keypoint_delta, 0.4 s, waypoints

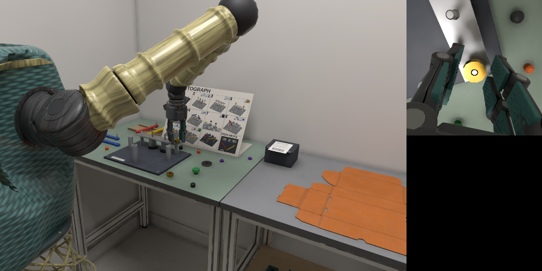R -104 473 1267, 0 100 0, 91 0 41, 37. Base. Camera 563, 1 34 94, 100 -3 0

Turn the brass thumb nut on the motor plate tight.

R499500500535500468465501530 B500500500
